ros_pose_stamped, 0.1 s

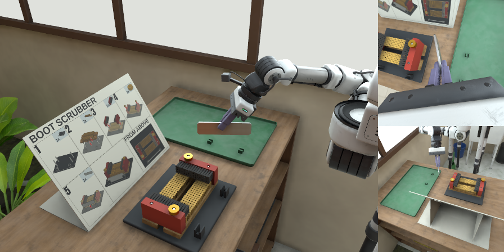R 617 -33 155, 48 29 -83, 52 -86 0, 5. Base. Camera 203 733 729, 48 -68 -55, -82 -57 -2
pose: {position: {x: 0.6174, y: -0.0332, z: 0.1549}, orientation: {x: -0.921, y: -0.257, z: -0.282, w: 0.078}}
gripper: {position: 0.0047}
base: {forward: 0.0000, left: 0.0000, turn_left: 0.000}

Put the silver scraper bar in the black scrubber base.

pose: {position: {x: 0.6034, y: -0.0002, z: 0.1682}, orientation: {x: -0.897, y: -0.333, z: -0.274, w: 0.100}}
gripper: {position: 0.0004}
base: {forward: -0.0002, left: 0.0002, turn_left: 0.000}
